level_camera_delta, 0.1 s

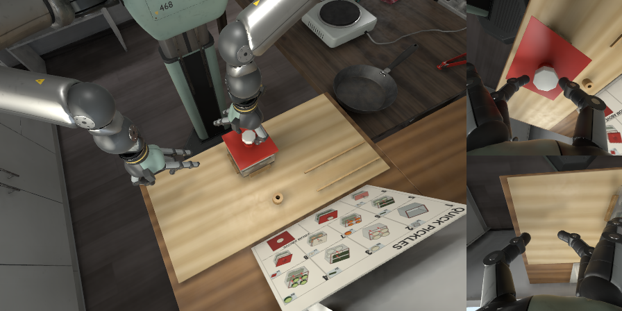R -266 598 237, 0 100 1, 89 0 46, 45, tips 0 -32 144, 23 100 132, 0 30 146, -23 103 129. L -19 608 361, -1 100 1, 80 1 -59, 49, tips 0 34 145, 23 -103 129, 0 -32 146, -23 -103 129. Base. Camera 761, -9 90 44, 99 10 0

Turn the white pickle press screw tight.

R500500500500500500501t500500500i500503497m500500500r500499500 L500500500501450499501t500500500i500501501m500500500r500500500 B500500500
